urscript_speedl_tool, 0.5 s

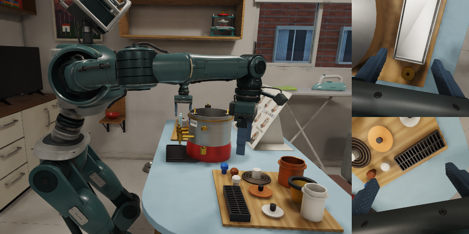R 193 238 683, 0 100 -1, -38 -1 -92, 110. L 52 372 1588, -2 96 -29, -100 0 7, 74. Base. Camera 428, 0 24 97, 100 -2 0

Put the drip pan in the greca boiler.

speedl(in_tool([0.000, 0.000, 0.000, 0.00, 0.00, 0.00]), a=5) # right
rq_move(0) # right
speedl(in_tool([-0.013, 0.003, 0.041, 0.01, 0.01, 0.00]), a=5) # left
rq_move(83) # left
set_base([0.000, 0.000, 0.000])
